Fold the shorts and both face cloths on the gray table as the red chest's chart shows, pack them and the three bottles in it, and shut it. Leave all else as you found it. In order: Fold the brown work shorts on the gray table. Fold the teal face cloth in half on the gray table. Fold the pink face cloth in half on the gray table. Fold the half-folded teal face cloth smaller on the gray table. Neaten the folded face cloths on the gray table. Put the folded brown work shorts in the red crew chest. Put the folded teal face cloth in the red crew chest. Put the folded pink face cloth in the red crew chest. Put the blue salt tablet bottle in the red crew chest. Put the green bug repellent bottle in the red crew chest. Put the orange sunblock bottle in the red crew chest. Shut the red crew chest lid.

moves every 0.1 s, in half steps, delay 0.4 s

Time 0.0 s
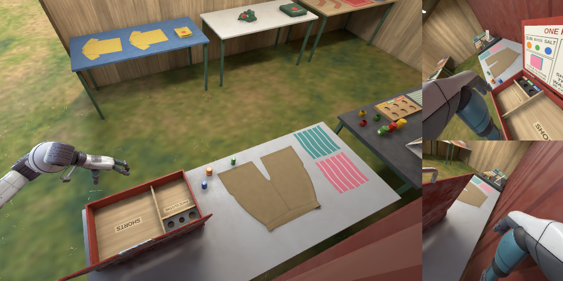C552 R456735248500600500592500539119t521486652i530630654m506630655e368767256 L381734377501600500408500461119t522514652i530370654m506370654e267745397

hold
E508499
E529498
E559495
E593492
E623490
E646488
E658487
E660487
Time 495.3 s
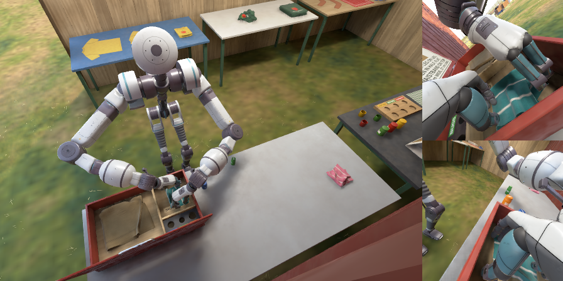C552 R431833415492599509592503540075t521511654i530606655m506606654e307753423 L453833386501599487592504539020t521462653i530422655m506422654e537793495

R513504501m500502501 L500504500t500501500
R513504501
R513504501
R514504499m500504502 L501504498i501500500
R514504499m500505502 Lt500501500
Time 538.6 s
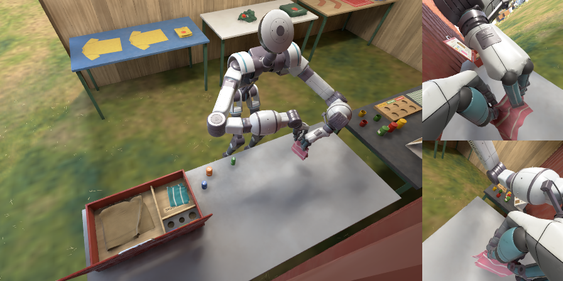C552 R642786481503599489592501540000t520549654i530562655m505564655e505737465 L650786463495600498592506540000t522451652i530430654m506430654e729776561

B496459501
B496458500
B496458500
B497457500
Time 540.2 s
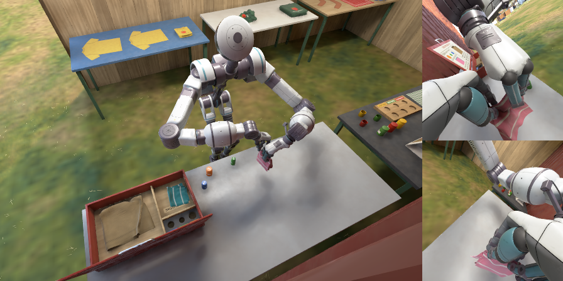C552 R579786459503599489592501540000t520549654i530562655m505564655e444737444 L587786442495600498591506540000t522451652i530430654m506430654e668776541

B497457501
R502500501499500502500 B496458501
B496458500
B496459500
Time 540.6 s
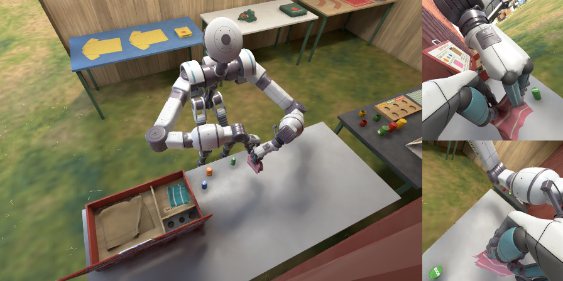C552 R560786453504599489592501540000t520549654i530562655m505564655e423737436 L568786435495600498591506540000t522451652i530430654m506430654e647776534

R498500499 B497459500
B497460501
B497460501
B497461501
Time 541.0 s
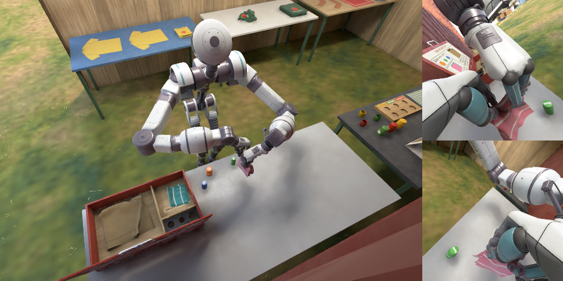C552 R544786448503599488591502540000t520549654i530562655m505564655e407737430 L552786430495600498591506540000t522451652i530430654m506430654e630776529

B497462500
B497464500
B497464500
B497465501
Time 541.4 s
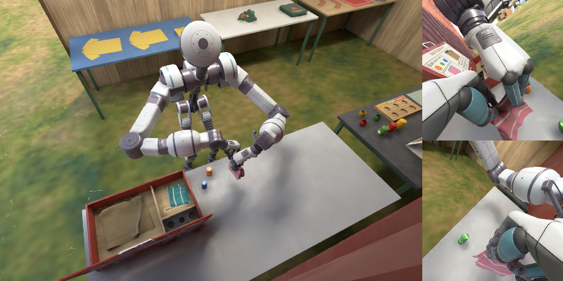C552 R530786443503599488591502540000t520549654i530562655m505564655e396737426 L539786425495600498591506541000t522451652i530430654m506430654e619776525

B497466501
B497468500
B497468500
R502500501 B497469500
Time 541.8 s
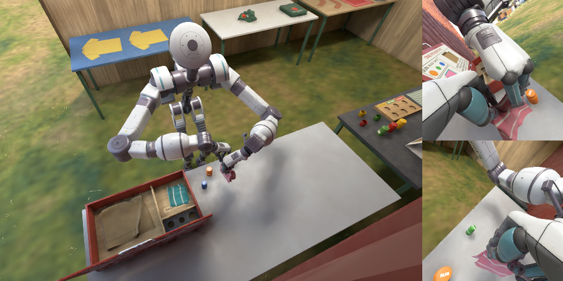C552 R515786438503599488591502541000t520549654i530562655m505564655e378737420 L523786420495600498591506541000t522451652i530430654m506430654e601776519

B498471501
B498472500
B498474500
B498475500
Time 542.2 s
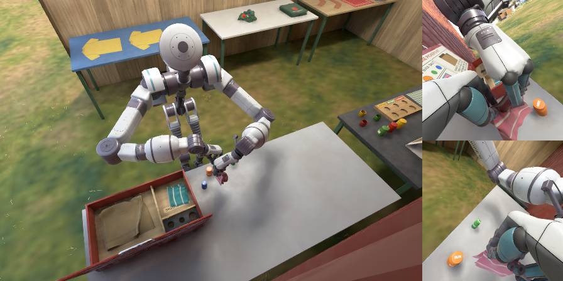C552 R502786433503599488591502541000t520549654i530562655m505564655e366737416 L511786416495600498591506541000t522451652i530430654m506430654e589776515

B498476501
B498477501
B498479500
B498481500
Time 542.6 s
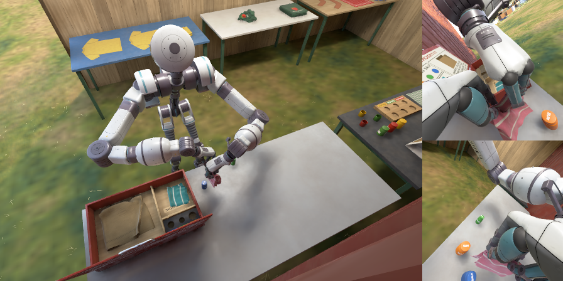C552 R492786430503599488591502541000t520549654i530562655m505564655e356737412 L501786412495600498591506541000t522451652i530430654m506430654e578776511

B499482500
B499483500
B499485500
B499487500
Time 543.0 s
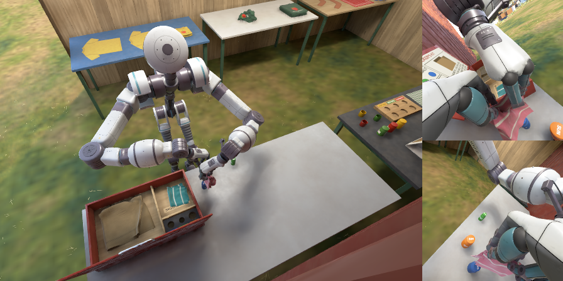C552 R484786427503599488591502541000t520549654i530562655m505564655e347737409 L492786409495600498591506541000t522451652i530430654m506430654e570776509

B499488500
B499490500
B499492500
B499493500
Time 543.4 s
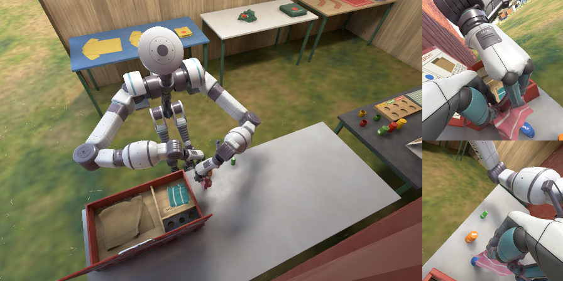C552 R479786425503599488591502541000t520549654i530562655m505564655e343737407 L487786407495600498591506541000t522451652i530430654m506430654e565776507

B500495500
B500497501
B500498500
hold
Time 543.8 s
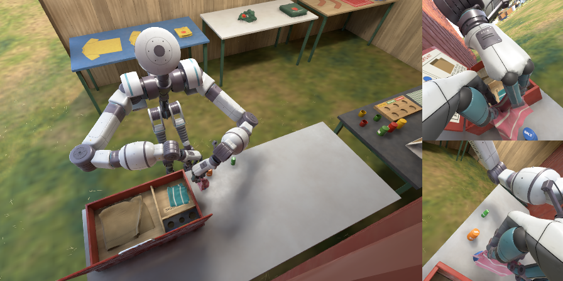C552 R475786424503599488591502541000t520549654i530562655m505564655e339737406 L483786406495600498591506541000t522451652i530430654m506430654e561776506

hold
hold
hold
hold
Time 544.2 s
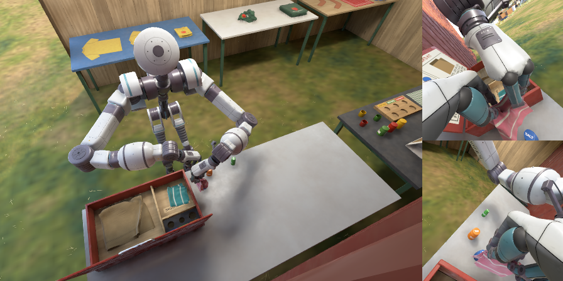C552 R474786423503599488591502541000t520549654i530562655m505564655e337737405 L482786405495600498591506541000t522451652i530430654m506430654e560776505

hold
hold
hold
hold
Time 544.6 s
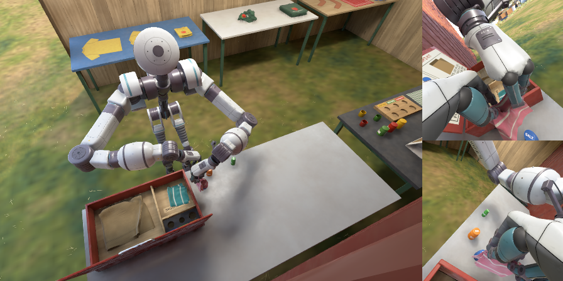C552 R474786423503599488591502541000t520549654i530562655m505564655e337737405 L482786405495600498591506541000t522451652i530430654m506430654e560776505

hold
hold
hold
R498508499 L498508499
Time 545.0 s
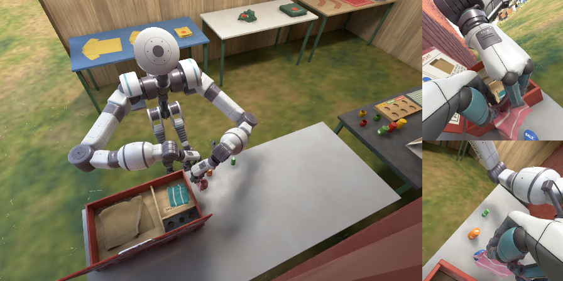C552 R474786423503599488591502541000t520549654i530562655m505564655e337737405 L482786405495600498591506541000t522451652i530430654m506430654e560776505

R495514497 L495514497
R493520496 L493520496
R493520496 L491520495
R492522498 L491522495
R490522497 L490522497
